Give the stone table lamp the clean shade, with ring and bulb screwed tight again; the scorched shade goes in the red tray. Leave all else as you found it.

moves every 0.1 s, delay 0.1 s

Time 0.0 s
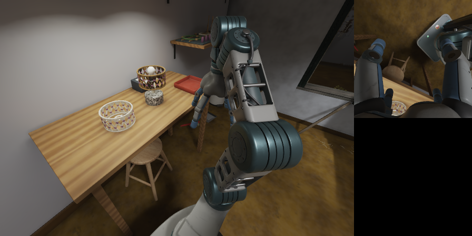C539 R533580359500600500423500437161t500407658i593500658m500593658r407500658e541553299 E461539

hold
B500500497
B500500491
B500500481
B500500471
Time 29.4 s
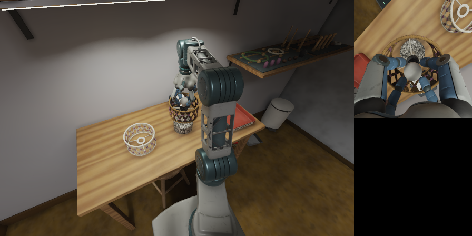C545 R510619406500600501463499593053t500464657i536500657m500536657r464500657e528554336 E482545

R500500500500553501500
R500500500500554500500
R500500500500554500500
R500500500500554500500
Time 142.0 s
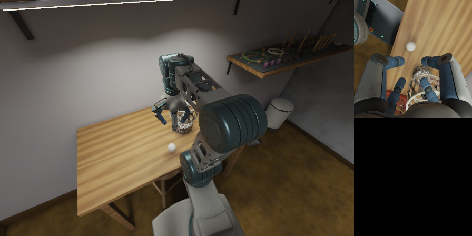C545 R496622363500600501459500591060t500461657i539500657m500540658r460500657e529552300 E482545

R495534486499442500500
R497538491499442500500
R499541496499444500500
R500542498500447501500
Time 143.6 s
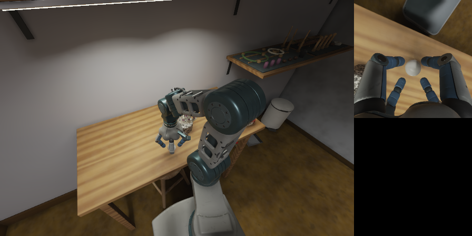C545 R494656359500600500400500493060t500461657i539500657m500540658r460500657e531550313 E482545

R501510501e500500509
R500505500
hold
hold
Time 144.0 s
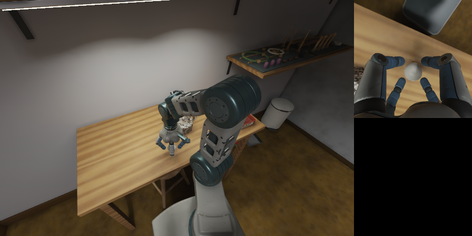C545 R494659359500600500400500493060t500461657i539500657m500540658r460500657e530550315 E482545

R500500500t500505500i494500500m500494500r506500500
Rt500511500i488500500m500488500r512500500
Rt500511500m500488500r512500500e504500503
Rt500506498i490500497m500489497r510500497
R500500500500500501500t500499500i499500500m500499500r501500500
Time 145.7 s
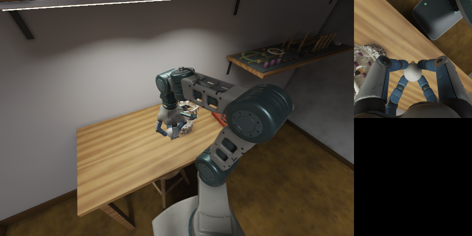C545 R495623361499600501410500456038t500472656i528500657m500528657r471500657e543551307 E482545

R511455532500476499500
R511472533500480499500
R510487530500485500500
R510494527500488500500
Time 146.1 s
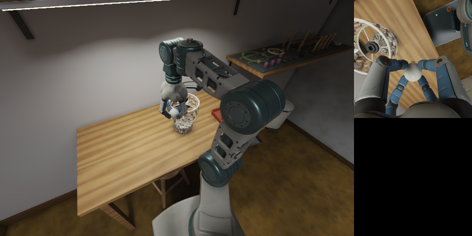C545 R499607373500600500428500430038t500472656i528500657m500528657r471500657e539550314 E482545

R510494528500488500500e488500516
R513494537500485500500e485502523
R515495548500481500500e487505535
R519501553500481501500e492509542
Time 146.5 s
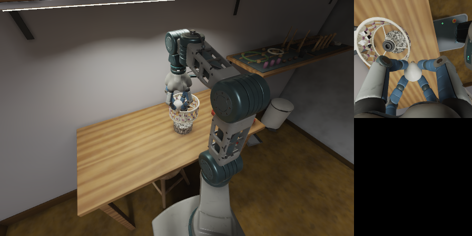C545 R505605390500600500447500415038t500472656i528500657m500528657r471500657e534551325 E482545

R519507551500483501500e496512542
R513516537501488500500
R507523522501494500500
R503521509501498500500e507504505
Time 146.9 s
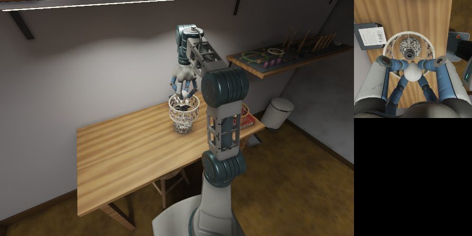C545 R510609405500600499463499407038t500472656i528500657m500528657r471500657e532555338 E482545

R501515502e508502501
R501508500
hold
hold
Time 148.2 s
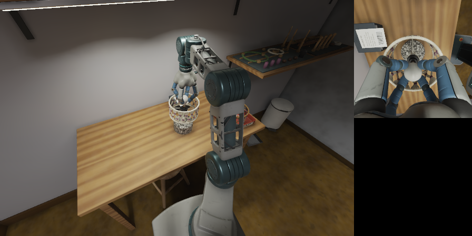C545 R510617406500600500464500407038t500472656i528500657m500528657r471500657e535556338 E482545

R501505500
R500504500
R500503500
R500503500
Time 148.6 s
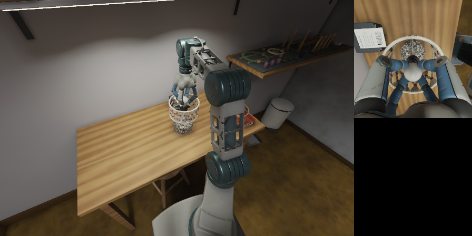C545 R510619406500600500464500407038t500472656i528500657m500528657r472500657e535556338 E482545

R500503500
R500505500
R500500500
hold
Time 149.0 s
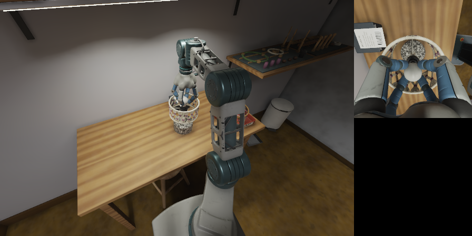C545 R510619406500600500464500407038t500472656i528500657m500528657r472500657e535556338 E482545

hold
hold
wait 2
R500501500500502500500
R500501500500504500500
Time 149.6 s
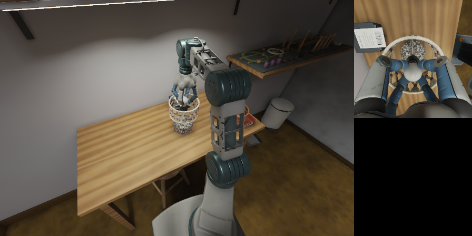C545 R510619406499600500463500407038t500472656i528500657m500528657r471500657e535556338 E482545

R500502500500510500500
R500502500500518499500
R500502500500533499500
R500502500500546500500
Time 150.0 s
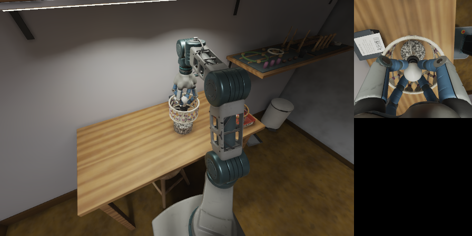C545 R510619406500600500432500426038t500472656i528500657m500528657r471500657e534555338 E482545

R500502500500552500500
R499503500500554500500
R499502500500554500500
R499502500499554500500
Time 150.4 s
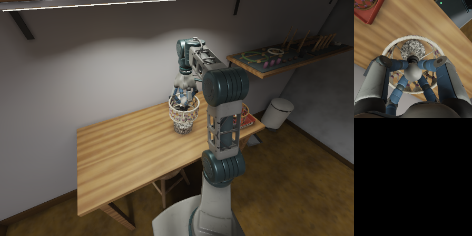C545 R510619406499600501401499485038t500472656i528500657m500528657r471500657e532554337 E482545

R499503500499554500500
R499503500499554500500
R499502500499554500500
R499503500499554500500
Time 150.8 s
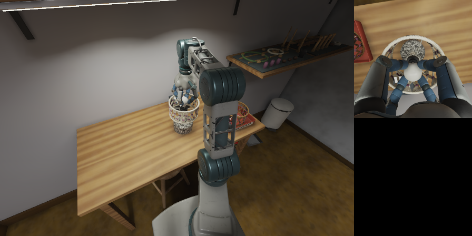C545 R510619406499600501419499559038t500472656i528500657m500528657r471500657e529554336 E482545

R499503500499554500500t500517493i471499485r529499484
R499503500499553500500
R498503500499553500500
R498503500499554500500
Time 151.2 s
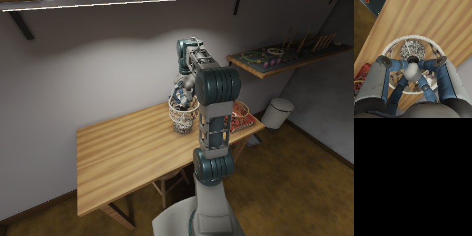C545 R510619406500600500494500600038t500472656i528500657m500528657r472500657e526553336 E482545

R499503501500554500500e495500500
R499503501500554500500
R499503501500554500500
R499503501499554500500
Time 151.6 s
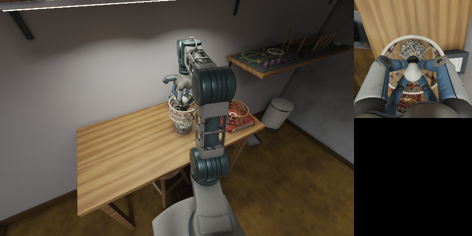C545 R510619406500600501558500581038t500472656i528500657m500528657r472500657e523553335 E482545

R499503501500553501500
R499503501500553501500
R499503501500554500500
R499503501500554500500
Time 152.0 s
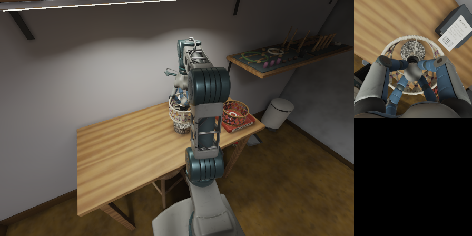C545 R510619406500600500598500517038t500472656i528500657m500528657r472500657e520553335 E482545

R499503501500554500500
R500503501500554500500i471499485r529499485
R500503501500554500500
R500503501500550500500
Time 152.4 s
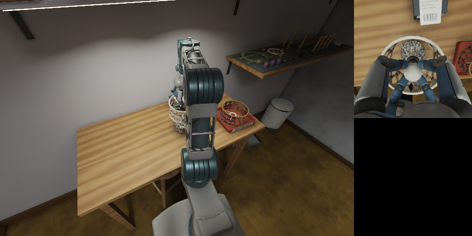C545 R510619406500600500582500443038t500472656i528500657m500528657r472500657e516554335 E482545

R500503501500532500500
R500503501500513500500
hold
Ri471499485r529499485
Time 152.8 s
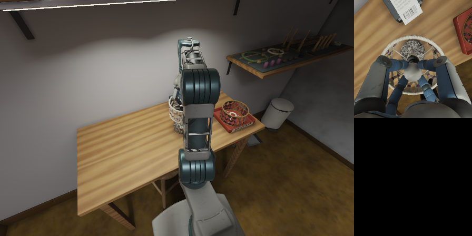C545 R510619406500600500563500422038t500472656i528500657m500528657r472500657e515554335 E482545

Ri471499485r529499485
R500500501i471499485r529499485
Ri471499485r529499485
Ri471499485r529499485
Ri471499485r529499485
R500500500i471499485r529499485
Ri471499485m501470484r529499485
Ri471499485m501470484r529499485
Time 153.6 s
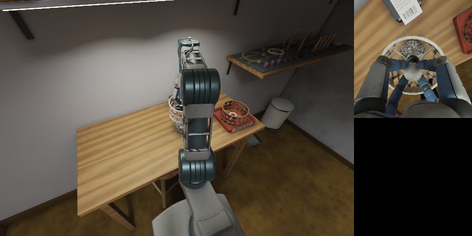C545 R510619406500600500563500422038t500472656i528500657m500528657r472500657e515554334 E482545

Ri471499485m501470484r529499485
Rt500512495i479499490m500478490r521499490
R500501500500498500500t500504499i494500498m500494498r506500498
R500502500500496500500t500499500i501500500m500501500r499500500
R500502500500494500500t500497500i503500500m500503500r497500500
R500502500500488500500t500496500i504500500m500504500r496500500
R500501500500471500500
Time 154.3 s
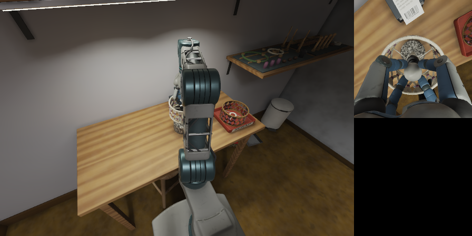C545 R510620406500600500568500427043t500469657i531500657m500531657r469500657e516554334 E482545

R500500500500455500500
R501499500500447501500t500498500i502500500m500503500r498500500
R500499500500446501500i502500500r498500500
R500499500500446500500t500498500i502500500
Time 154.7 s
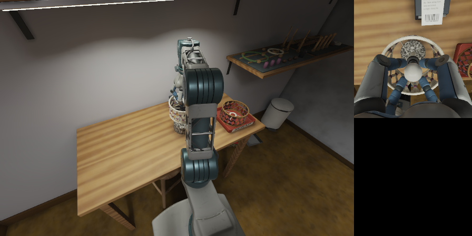C545 R510620406500600500600500493050t500466657i534500657m500535657r466500657e518553335 E482545

R500499500501446500500i502500500
R500500500500446500500t500499501r499500500
R501500500500446500500
R500500500500446500500
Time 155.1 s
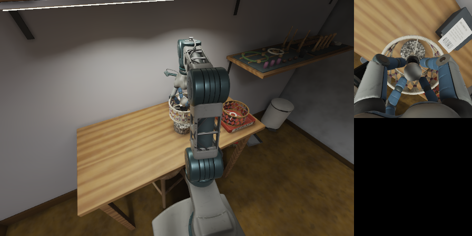C545 R510619406500600500581500558052t500464657i536500657m500535657r465500657e521553335 E482545

R500500500500446500500
R500500500500446500500
R500500500500446500500
R500500500500447500500
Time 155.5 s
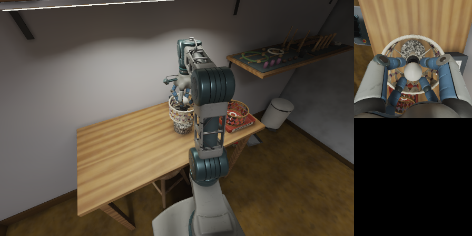C545 R510619406500600500506500600053t500464658i536500657m500536657r464500657e525553335 E482545

R500500500500447500500
R500500500500446500500
R500500500500446500500
R500500500500446500500
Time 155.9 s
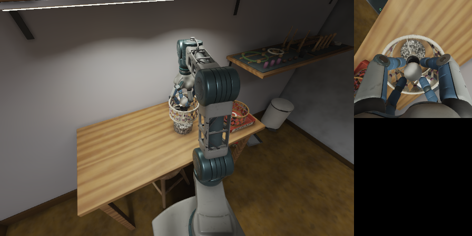C545 R510619406500600501441499581053t500464658i536500657m500536657r464500657e528554336 E482545

R500500500500446500500
R500500500500446500500
R500500500500446500500
R500500500500447500500
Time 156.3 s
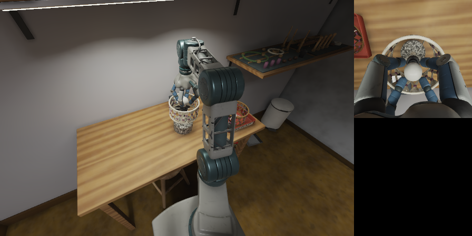C545 R510619406500600500401500515053t500464658i536500657m500536657r464500657e530554337 E482545

R500500500500447500500
R500500500500446500500
R500500500500446500500
R500500500500446500500
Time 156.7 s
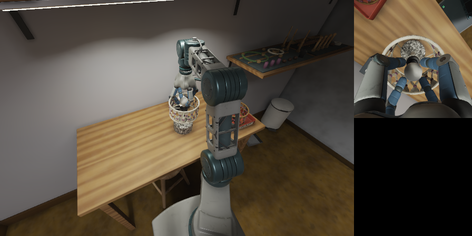C545 R510619406500600500420500440053t500464658i536500657m500536657r464500657e533555338 E482545

R500500500501451500500
R501500500501470500500
hold
hold
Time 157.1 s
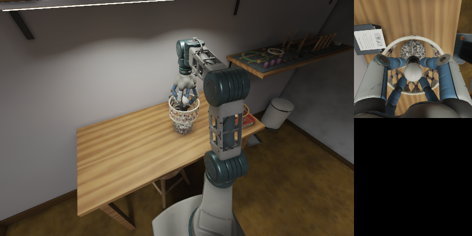C545 R510619406500600500464500407053t500464658i536500657m500536657r464500657e534555338 E482545

Rt500502500m500499500
R499500500500501500500t500505500i496500500m500495500r504500500
R500500500500502500500t500505500
R500500500t500505500
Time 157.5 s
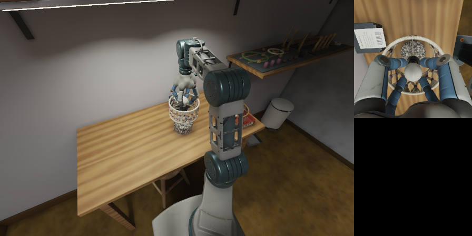C545 R510619406500600501463500407044t500469658i533500657m500532657r467500657e534555338 E482545

R500500500500502500500t500505500i496500500m500495500r504500500
R500500500500502500500i496500501m500500501r504500501
R500500500500506500500t500500499m500501500
R500500500499524500500t500502499i499500500m500497499r501500500
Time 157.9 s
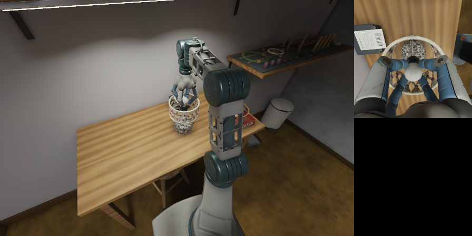C545 R510619406500600501455500411043t500470658i530500658m500532658r470500658e534555338 E482545

R500501500499543500500t500511495i487500494m500483493r513500494
R500501500500552500500t500518493i476500488m500473488r524500488
R500500499500554500500t500519492i474500487m500472487r526500487
R500500500500555500500t500517493i477500488m500475488r523500488e498499499
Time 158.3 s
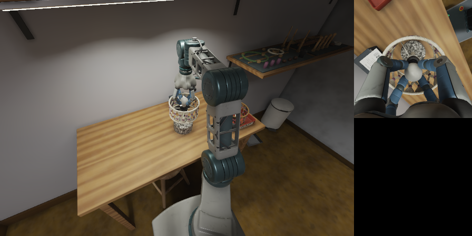C545 R510620406500600500406500466038t500473657i529500657m500529657r471500657e532554337 E482545

R499500500500555500500t500516493i478500489m500476489r522500489
R499500500500554500500t500515494i479500490r521500490
R499500500500554500500m500477490
R499500500500554500500
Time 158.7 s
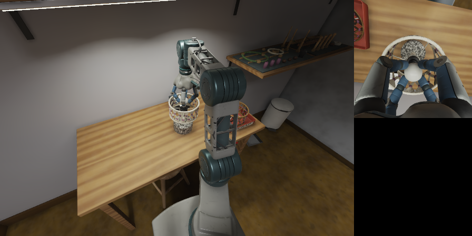C545 R510620406500600500410500543038t500473657i529500657m500529657r472500657e530554337 E482545

R500500500500555500500
R500500501500555500500t500514494i480500490m500478490r520500490
R500500501500555500500
R500500501500554500500i480500491r520500491
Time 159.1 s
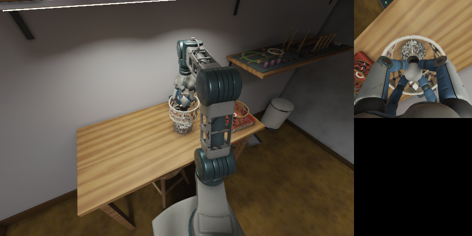C545 R510620406500600500459500591038t500472657i529500657m500529657r472500657e527553336 E482545

R500500501500554500500
R500500501500555500500
R500500501500555500500
R500500501500555500500
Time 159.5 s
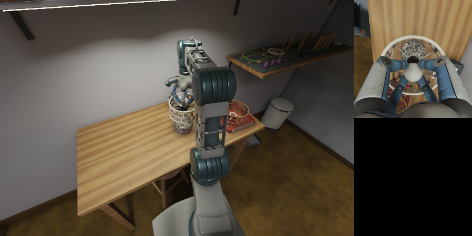C545 R510620406500600500537500593038t500472657i529500657m500529657r471500657e523553335 E482545

R500500501500554500500
R500500501500554500500
R501500501500555500500
R501500500500555500500
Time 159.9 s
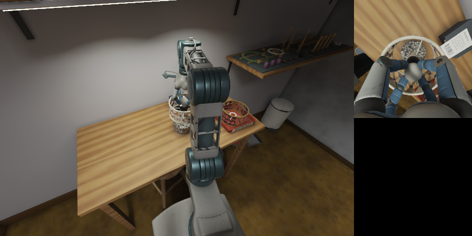C545 R510620406500600500596500529038t500472657i529500657m500529657r471500657e520553335 E482545

R501500500500555500500
R501500500500554500500i479499490r521499490
R501500500500554500500
R501500500500555500500e496501499
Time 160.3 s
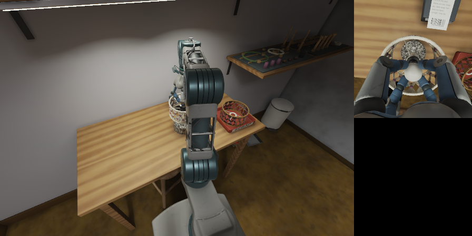C545 R510620406499600500592501461038t500472657i529500657m500529657r471500657e517553334 E482545

R501500500500551500500
R501500500500532500500
R500500500500512500500
R501500500500502500500
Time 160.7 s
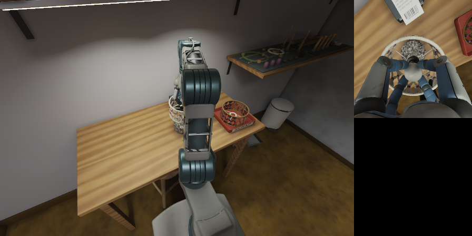C545 R510620406499600500563501422038t500472657i529500657m500529657r471500657e515554334 E482545

hold
hold
R501500499500498500500t500507498i489499496m500489496r511499496
R501500499500497500500t500501500i501500500m500501500r501500500
R501500500500494500500t500498500i502500500m500502500r498500500
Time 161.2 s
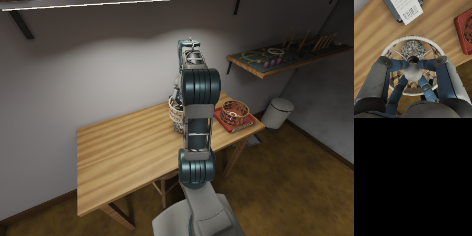C545 R510620406499600500564501423039t500472657i529500657m500530657r471500657e516554334 E482545

R501500500500489500500t500496500i504500500m500504500r496500500
R500500500500472500500t500494500i505500500m500505500r494500500
R500500499500455500500t500493500m500505500r494500500
R500500499500447500500t500496500m500503500r496500500
